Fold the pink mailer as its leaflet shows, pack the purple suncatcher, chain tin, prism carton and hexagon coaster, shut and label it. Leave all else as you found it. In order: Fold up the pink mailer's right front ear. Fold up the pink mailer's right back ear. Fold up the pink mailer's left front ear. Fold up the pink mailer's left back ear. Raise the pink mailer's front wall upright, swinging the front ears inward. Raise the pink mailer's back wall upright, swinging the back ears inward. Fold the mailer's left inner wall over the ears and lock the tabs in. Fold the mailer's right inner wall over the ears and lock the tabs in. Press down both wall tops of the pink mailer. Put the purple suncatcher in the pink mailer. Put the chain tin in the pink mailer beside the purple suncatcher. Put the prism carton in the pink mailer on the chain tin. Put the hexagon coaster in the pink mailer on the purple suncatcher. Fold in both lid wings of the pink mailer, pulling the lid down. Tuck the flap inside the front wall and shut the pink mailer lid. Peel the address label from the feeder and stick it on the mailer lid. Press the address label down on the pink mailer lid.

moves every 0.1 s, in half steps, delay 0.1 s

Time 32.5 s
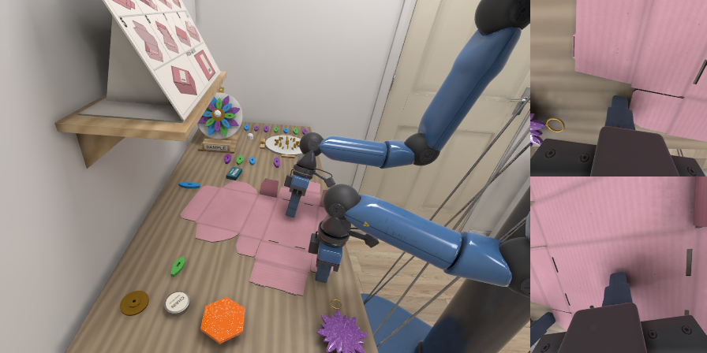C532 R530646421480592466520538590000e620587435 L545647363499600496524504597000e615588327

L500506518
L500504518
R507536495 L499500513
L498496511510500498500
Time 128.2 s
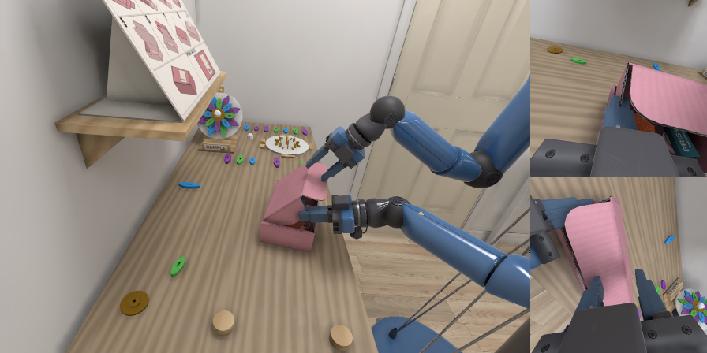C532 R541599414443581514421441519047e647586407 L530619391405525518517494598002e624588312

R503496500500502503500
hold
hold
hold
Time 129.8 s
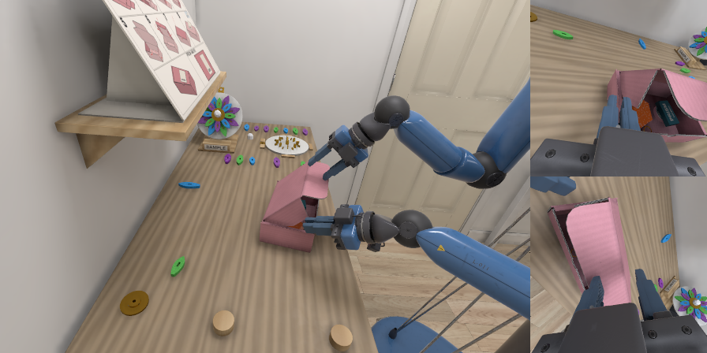C532 R542598414441580515423440519047e648586407 L533619381423544547540475588008e636587298

L486504509499528477500
L486504512499530477500
L481510518498526482500
L471520523498520487500
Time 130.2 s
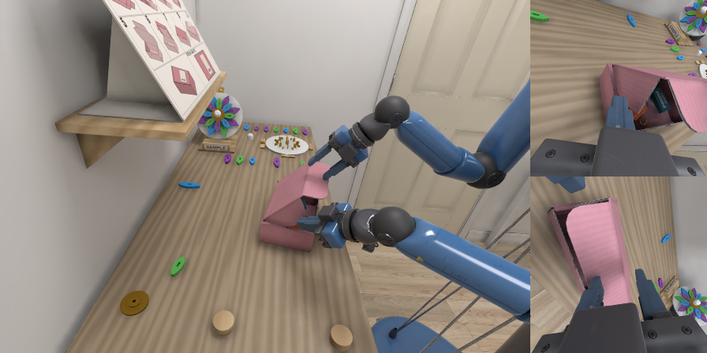C532 R542598414441580515423440519047e648586407 L530619383442555561553469579000e632588304

L467524527500510492500
L470524524
L482524517500500500500
L493520507
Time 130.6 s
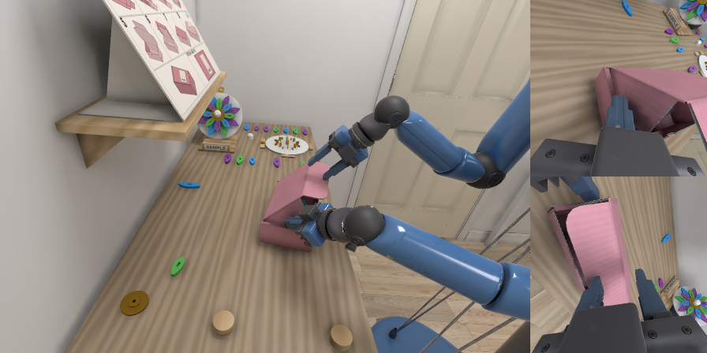C532 R542598414441580515423440520047e648586407 L523625388449558564556466575000e622588310

L497518503
L497516503
L499516501
hold
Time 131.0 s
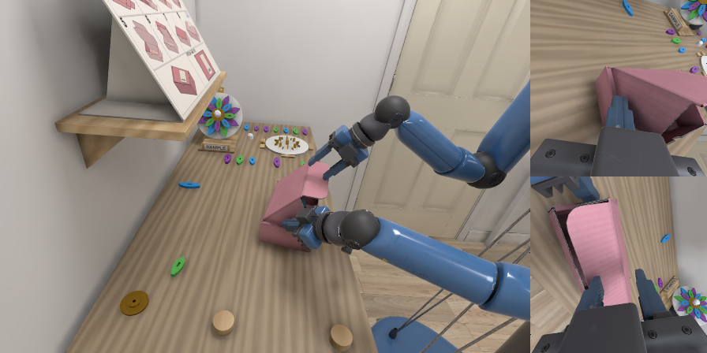C532 R542598414441579515423439519047e648586407 L522627389448557564557466575000e621588311

hold
R497516500498498496500
R497530500497498495500
R496534502498500493500
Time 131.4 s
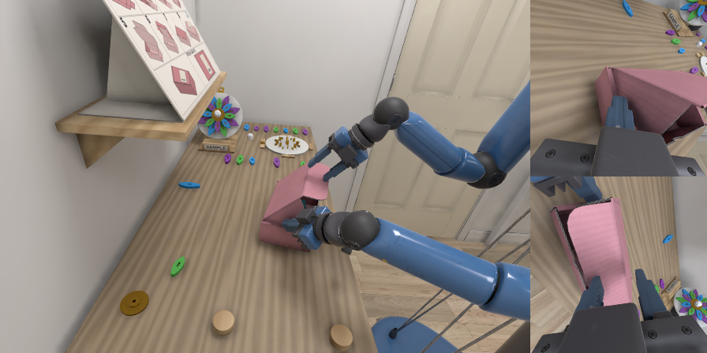C532 R542600414442581514422441519047e648586407 L522627389448556564557466575000e621588311

R492534503498500493500
R489534503498500493500
R489534503498500493500
R489534503498500496500
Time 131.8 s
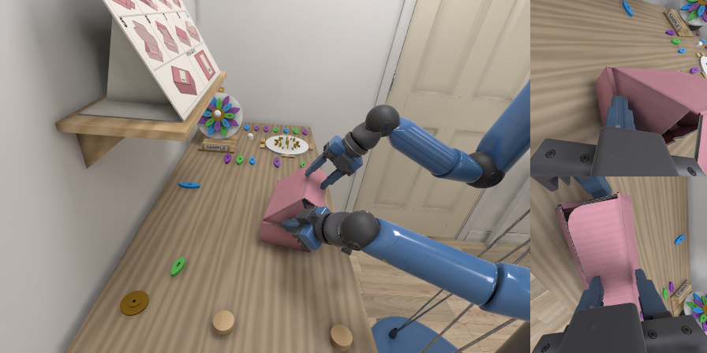C532 R541607414447584513418446520047e647586407 L522627389448556564557466575000e621588311

R489534503500500497500
R489534503
R489534503
R492536503
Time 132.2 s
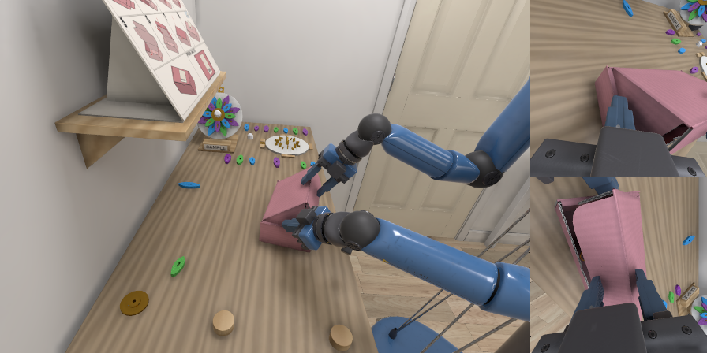C532 R540614415449585513417448520047e646586407 L522627389448557564557466575000e621588311

R495536503
R499536501500500500497
R501534501499500499510
R508524500497500492500
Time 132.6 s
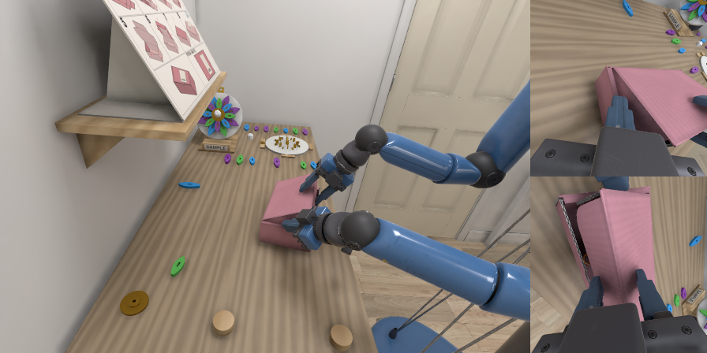C532 R540622415449585512417448520048e648586407 L522627389448557564557466575000e621588311

R515516498496500483522
R518514495495500479500
R518516495494500476500 L503510500
R513522498495500482500 L507496495
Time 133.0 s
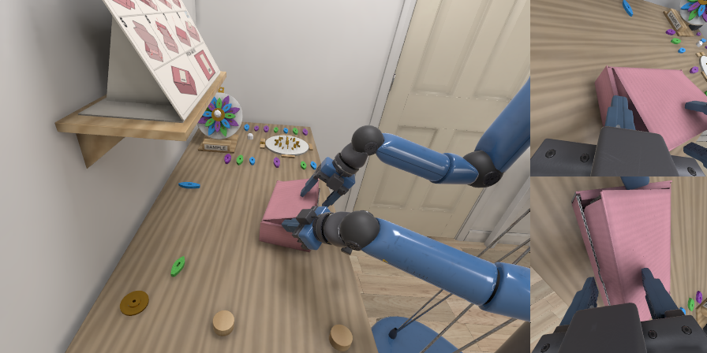C532 R544625413461592509411460522070e645585407 L522627389448557564557466575000e621588311

R511528499497500489500 L516480488
R508528500498500493500 L529466477
R506524500 L539462468
R506524500 L543460464
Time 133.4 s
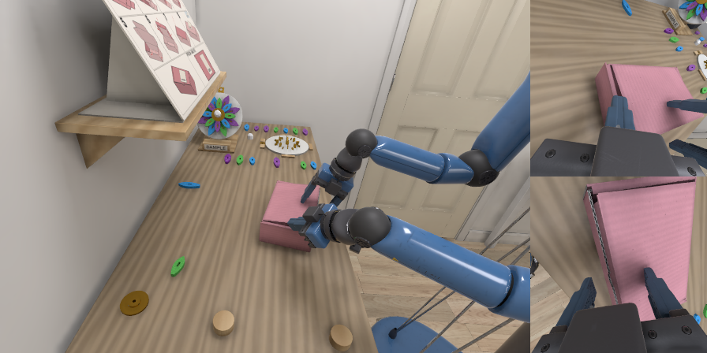C532 R545630413467594508409466522070e644585407 L527622385449558564557467575000e625588308

R503524500 L542464465
R501516501 L526480480
R500498500
R500458500
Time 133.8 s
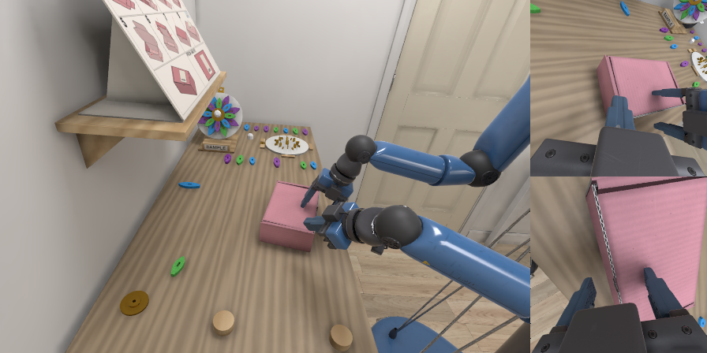C532 R546633413466594508409465522070e645585407 L534616379449558564557467575000e634588303

R497424500
R500442500 L500498500
R501478499
hold
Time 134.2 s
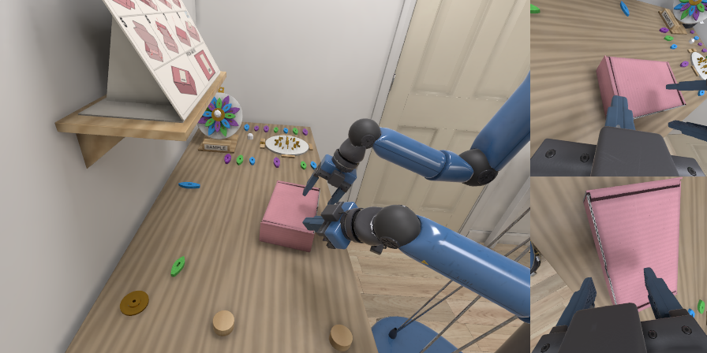C532 R546622413467594507409466522070e644585407 L534616379449558564557467575000e633588303

hold
hold
B501496502
B504489504
B507481507
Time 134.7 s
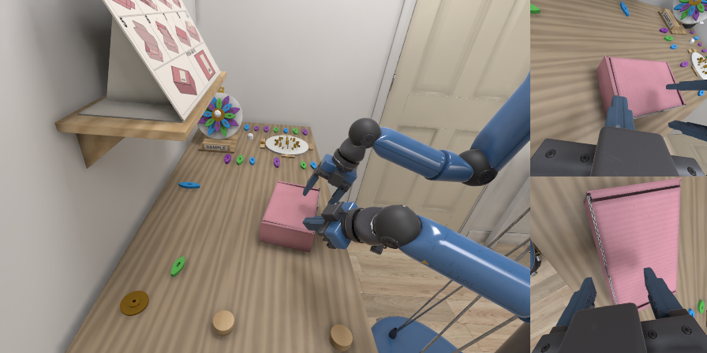C532 R546622413467594508409466522070e643585408 L534616379449558564556466575000e634588304

B510473510
B513466513
B516460516
B518454518
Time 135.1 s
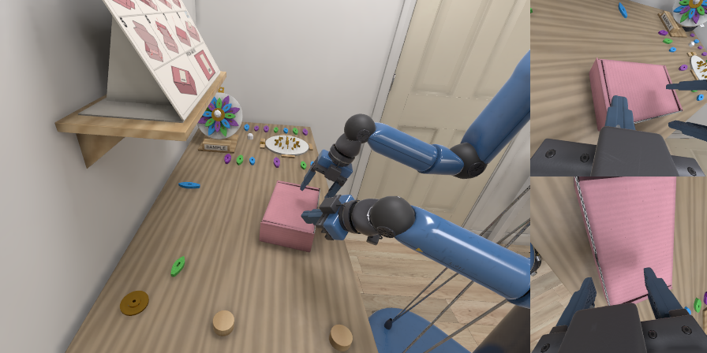C532 R544622421467594507408466519070e642585419 L533616387447558562554466577000e635588315

B520449520
B522445522
B523442524
B524438524
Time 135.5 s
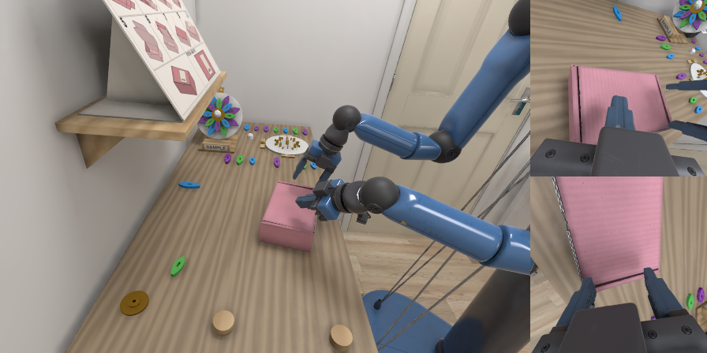C532 R540622437466594505407466514070e637585441 L531616403443558559549466580000e637588337

B525436525
B526435526
B526435526
B526436525
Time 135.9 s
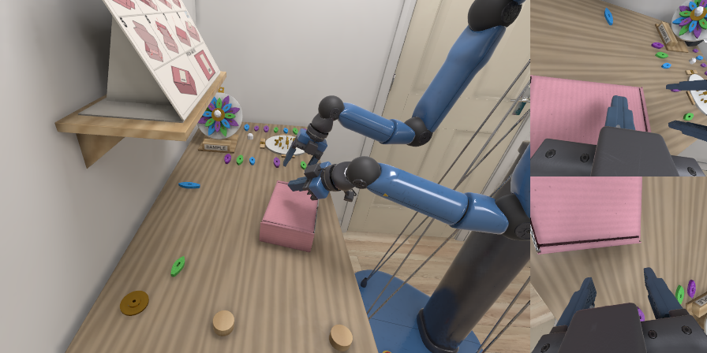C532 R533622458466594502406466506070e630585469 L526616422439558554543467584000e637588364

B525438524
B523441524
B522444522
B520449520
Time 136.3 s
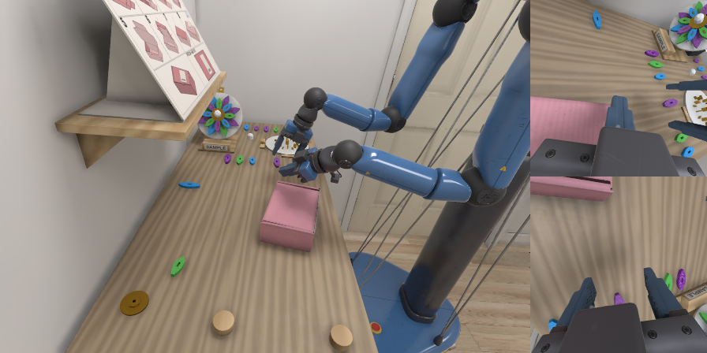C532 R524622477466594499406466499070e620585495 L520617442435558549537467587000e636588392

B518454518
B515460516
B513465514
B511472511
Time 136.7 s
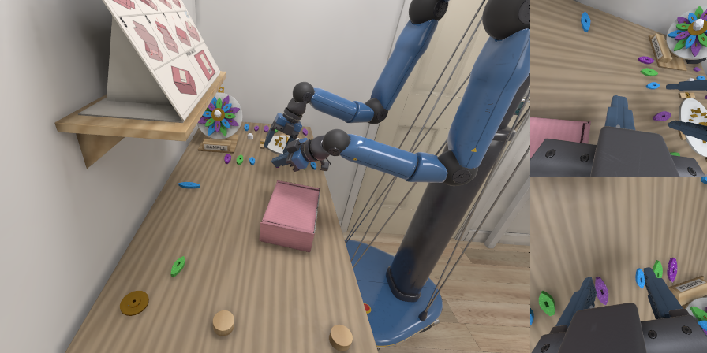C532 R516622493466594497406466494070e610585518 L514617457432558545531467589000e632588416

B508480508
B504488505
hold
hold
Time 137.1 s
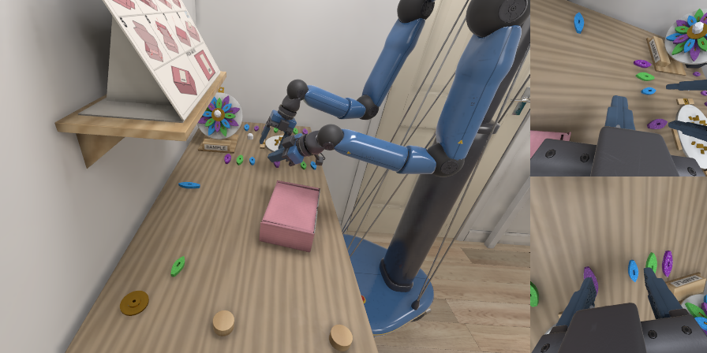C532 R513622498466594496406466492070e607585523 L512617462431558544529467590000e631588422

hold
hold
hold
R499502504
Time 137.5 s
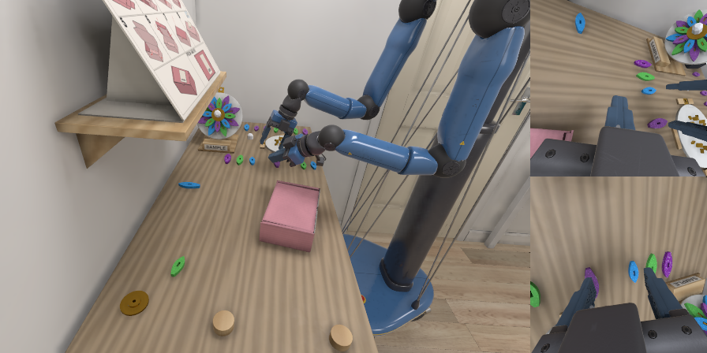C532 R514622497466594497406466491070e607585523 L513616461431558544529466590000e632588421

hold
hold
hold
R497502527484520499493
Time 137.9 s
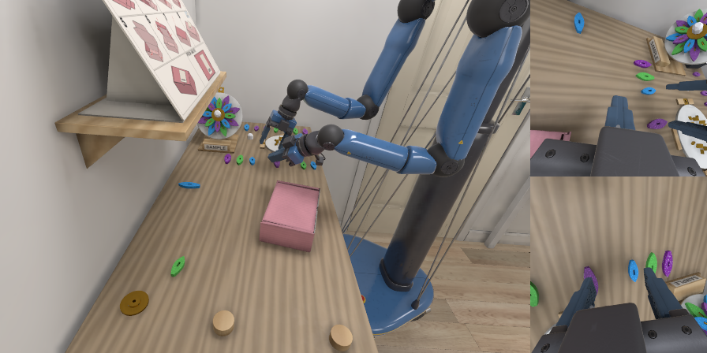C532 R513622498466594496406466492070e607585523 L512617462431558544529467590000e632588422

R493504558469538496486
R493506571463544496500
R493504571463546496484
R494504570463546496500
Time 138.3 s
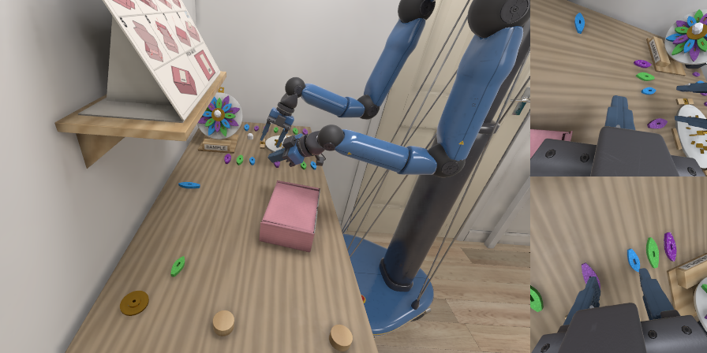C532 R512623509465593485408470524049e610586529 L513616461431558544529467590000e632588422

R491504567463546496493
R490504569463546496500
R490504569464544495495
R488502567463544496500
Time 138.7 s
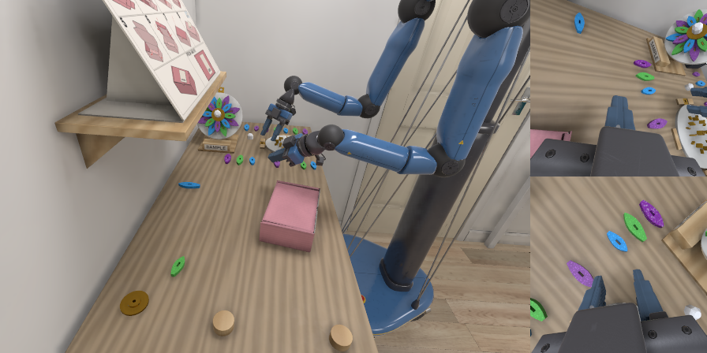C532 R510624523461588473420482557041e612586532 L513616461431558544529466590000e632588422

R485502567463546496495
R484502566464546498500
R481502563464544498497
R478502564463544496500
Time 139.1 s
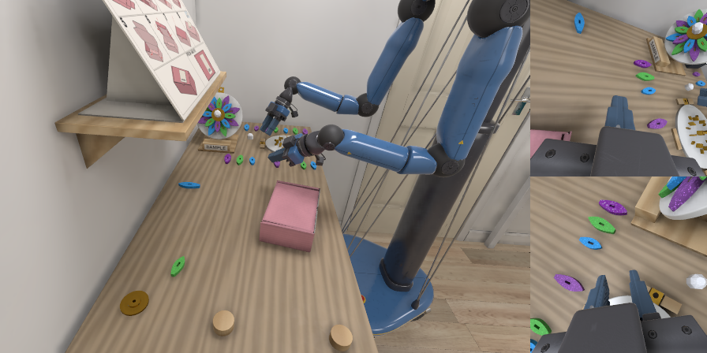C532 R507625539451579463448508585028e611586537 L513616461431558544529467590000e632588422

R477502565462544498497
R476502562462544498500
R475500561462544498500
R472500561462544498500
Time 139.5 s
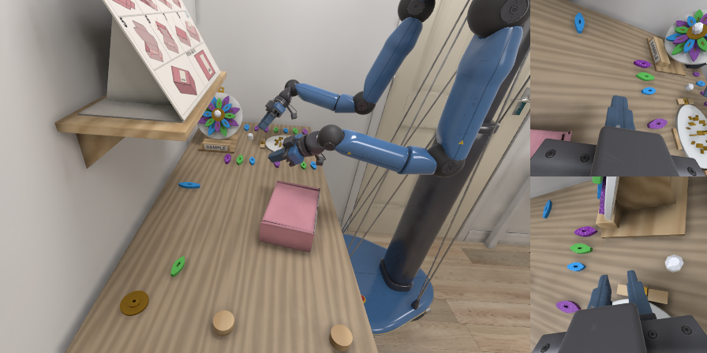C532 R502625551441570459475532591025e609585540 L513616461431558544529467590000e632588422

R472502561462544498500
R469500561463544499500
R471502560463544499497
R469500561460544499500
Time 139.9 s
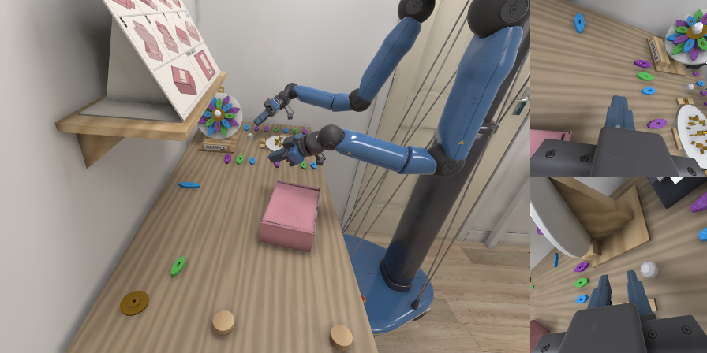C532 R496626565428559462505558581025e606584545 L513616461431558544529467590000e632588422

R469502561460544499500
R468502560463544499500
R468502560463544499500
R468500560460542499500
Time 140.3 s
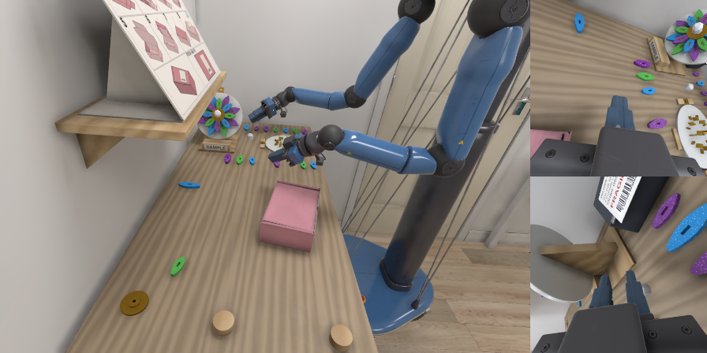C532 R489626578417549472529579554022e602582550 L513616461431558544529467590000e632588422

R469502561460544499500
R469504561463544499500
R472504558466540499500
R484502536479526500500
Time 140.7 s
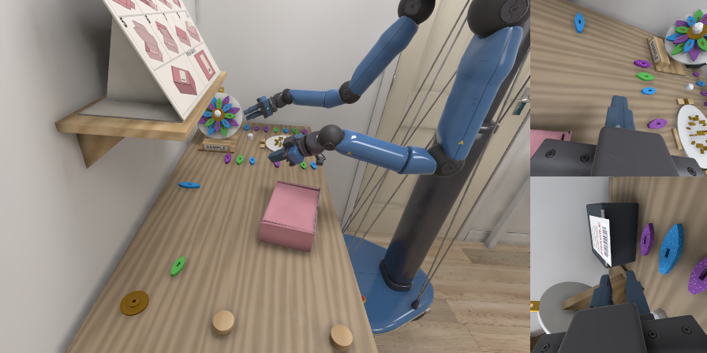C532 R482627592411543487541590517022e596578555 L513616461431558544529467590000e632588422

hold
hold
R501498499500500500500
hold
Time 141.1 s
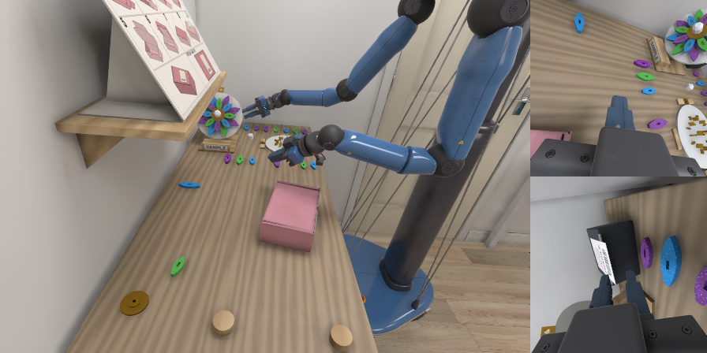C532 R480627597410542493542591504022e595577556 L513616461431558544529467590000e632588422

R496500502500498500500
R482502508500496500500
R468504514500494500500
R465504509500494500500
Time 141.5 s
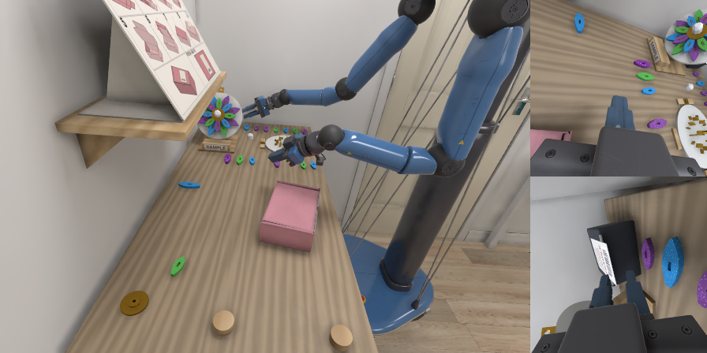C532 R477627598410542491542591504022e589573560 L513616461431558544529467590000e632588422

R466502502
R469500496
R471500496
R483500495
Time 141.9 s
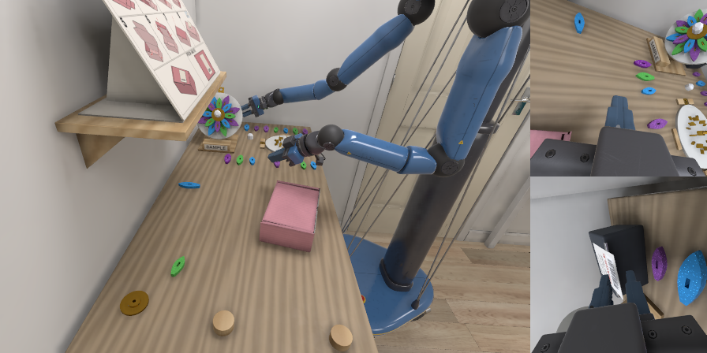C532 R471628598410542489542591505022e583568563 L512617461431558544529467590000e632588422

hold
hold
R501500501500500500477
hold
hold
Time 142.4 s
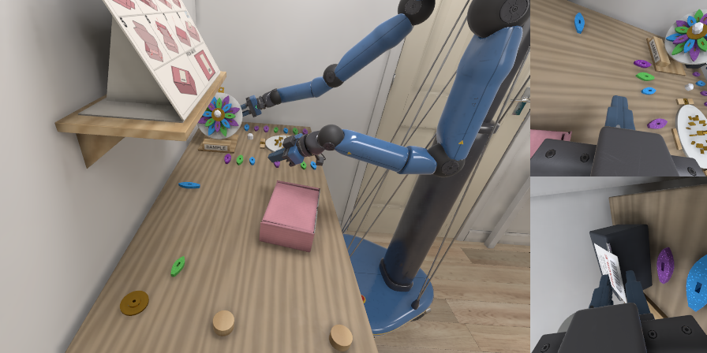C532 R469628598410542489542591505022e580565565 L513616461431558544529467590000e632588422

hold
hold
hold
R503516500
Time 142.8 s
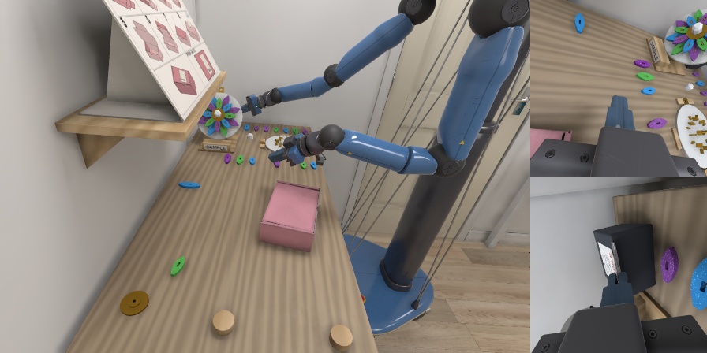C532 R468626598409540489540591505001e580565565 L513616461431558544529466590000e632588422

R503508500
R503494500
R503472500
R503448500
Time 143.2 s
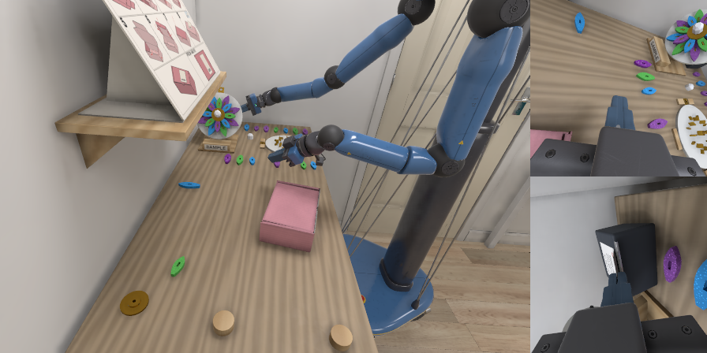C532 R468625598409541489541591505000e581567563 L512617461431558544529467590000e632588422

R506438500
R503436500
R500440500
R497446500
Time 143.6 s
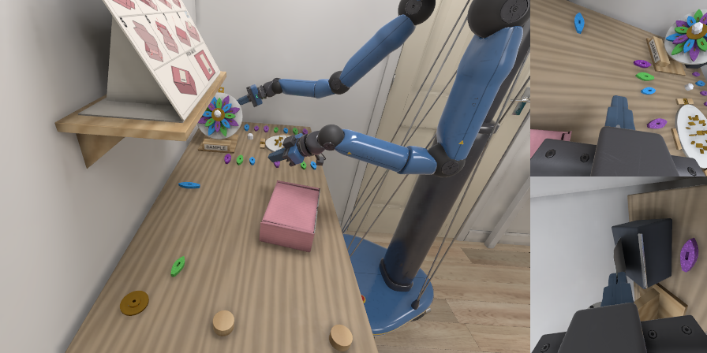C532 R469613598410542490542591505000e586571560 L513616461431558544529467590000e632588422

R499466499
hold
hold
hold
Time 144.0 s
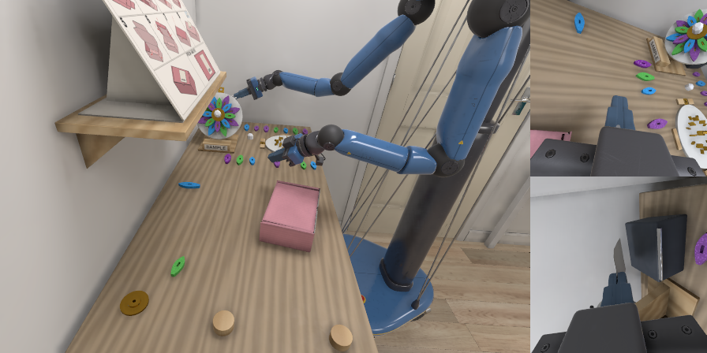C532 R469606598410542489542591505000e587572559 L512617461431558544529467590000e632588422

R538500499
R576500499
R593500495
R595498496
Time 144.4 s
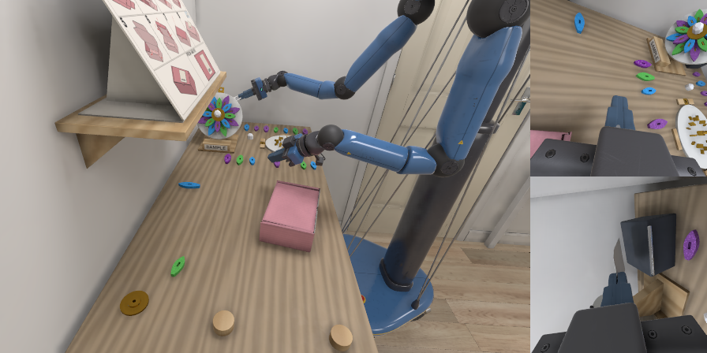C532 R476606598410542489542591505000e594577557 L512617461431558544529467590000e632588422

R592498496
R590500495
R589500497
R583500497
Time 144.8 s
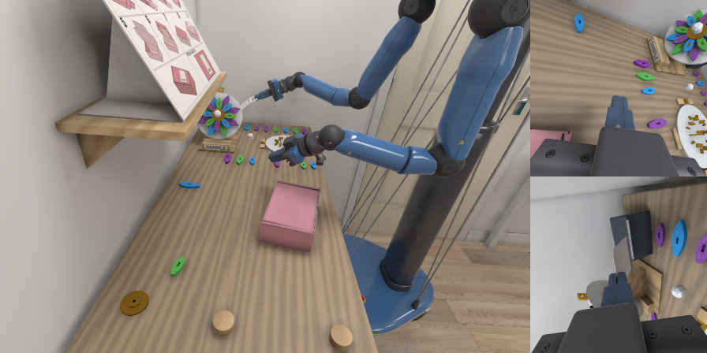C532 R499606597410542490542591505000e612585547 L513616461431558544529467590000e632588422

R554500497
hold
hold
hold
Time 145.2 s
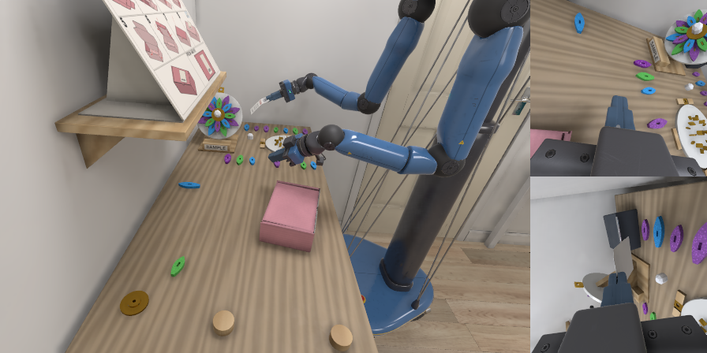C532 R509605596410542489542591505000e616586544 L513616461431558544529467590000e632588422

hold
hold
R501498501
hold
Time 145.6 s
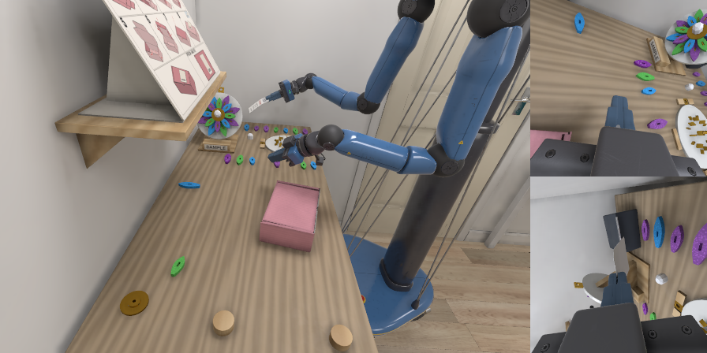C532 R508606596410542489542591505000e616586544 L512617461431558544529467590000e632588422

hold
hold
B499501500
B498506499
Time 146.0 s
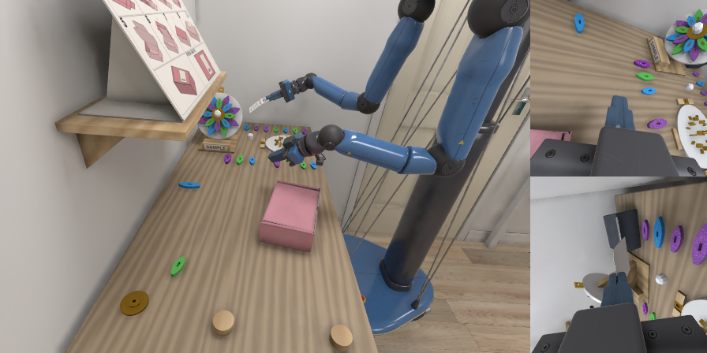C532 R508606596410542489542591505000e616586545 L513616461431558544529467590000e632588422

B495512497
B492519495
B488525494
B486531493
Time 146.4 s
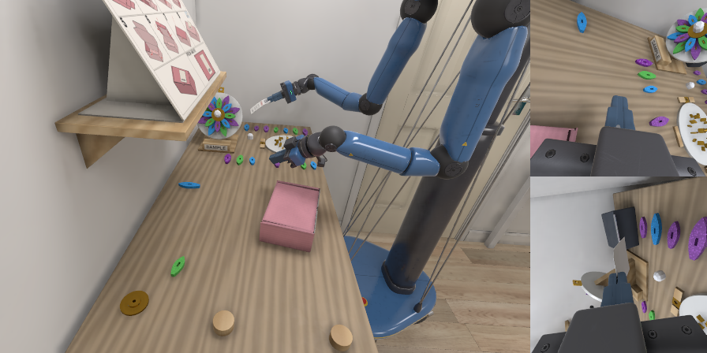C532 R511606593410542490542591504000e619586540 L514617458432558544530467589000e633588417

B484536492
B483540491
B481543490
B480545489
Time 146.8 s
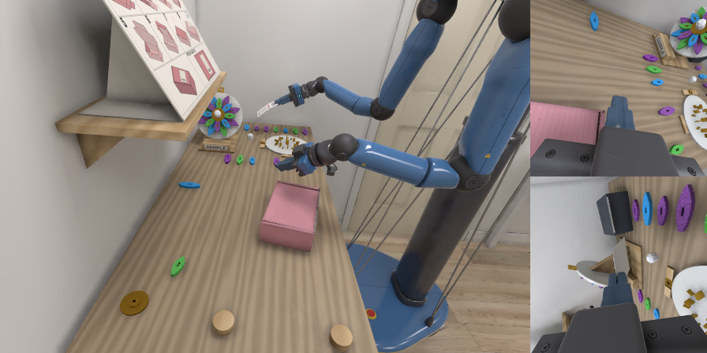C532 R520606580410542492542591503000e626586525 L520616445433558546532467589000e638588402

B479548489
B478550489
B478550489
B478550488
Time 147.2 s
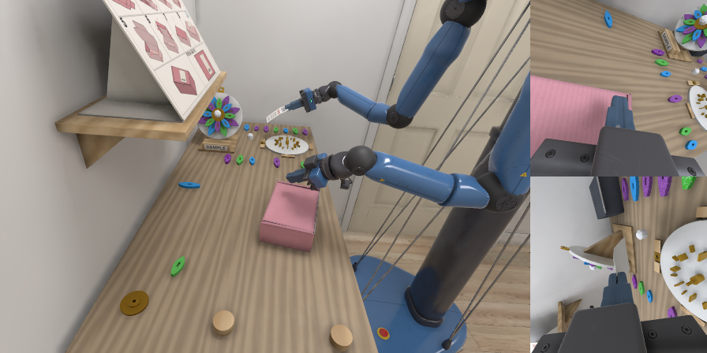C532 R532606563409542495542591502000e636586504 L527616428434558548535467588000e643588381

B479549488
B480547489
B481544490
B482540491
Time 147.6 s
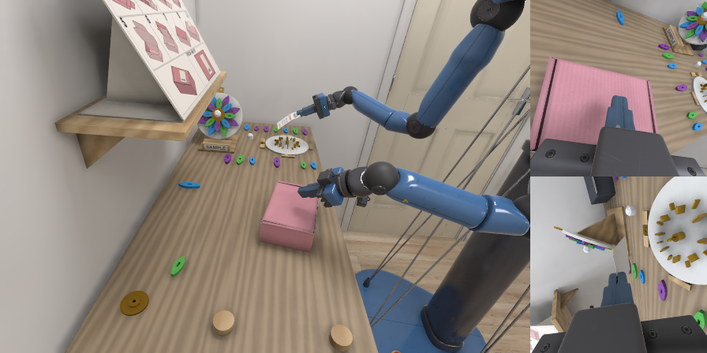C532 R544605545409542499542591501000e645586483 L534616410436558551538466586000e648588359

B484536492
B486531493
B488526494
B491520495
